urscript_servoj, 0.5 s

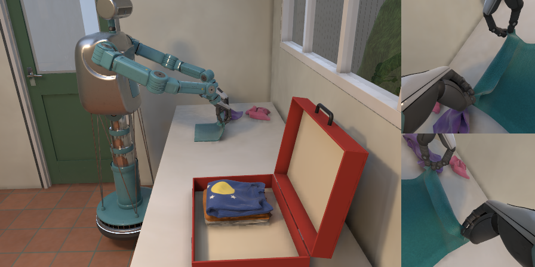R joints 67 20 -78 51 63 -45 10, 626 -154 103, -8 -4 -100, 91 40 -9, 1, tips 17 43 122, 21 60 125, 4 57 125. L joints 66 6 -74 43 52 -47 18, 627 63 102, -8 3 -100, -92 38 8, 0, tips 16 -40 123, 21 -57 125, 5 -55 124. Torso joints 389. Base. Camera 546 -1886 749, -2 92 -38, 100 1 -5
servoj([1.1713, 0.3530, -1.3533, 0.8986, 1.0981, -0.7835, 0.1732]) # right
rq_move(253) # right
set_thumb([0.017, 0.043, 0.122]) # right
set_index([0.021, 0.060, 0.125]) # right
set_middle([0.004, 0.057, 0.125]) # right
servoj([1.1567, 0.1125, -1.2853, 0.7520, 0.9142, -0.8226, 0.3130]) # left
rq_move(254) # left
set_thumb([0.016, -0.040, 0.123]) # left
set_index([0.021, -0.057, 0.125]) # left
set_middle([0.005, -0.055, 0.124]) # left
set_torso([0.389])
set_base([0.000, 0.000, 0.0000])

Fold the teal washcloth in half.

servoj([1.1609, 0.4951, -1.4068, 1.1891, 0.9976, -0.8229, 0.3817]) # right
rq_move(255) # right
set_thumb([0.018, 0.058, 0.116]) # right
set_index([0.020, 0.045, 0.119]) # right
set_middle([0.004, 0.051, 0.122]) # right
servoj([1.1220, 0.2532, -1.3205, 1.0795, 0.8121, -0.9268, 0.5178]) # left
rq_move(255) # left
set_thumb([0.017, -0.053, 0.118]) # left
set_index([0.020, -0.046, 0.121]) # left
set_middle([0.005, -0.053, 0.122]) # left
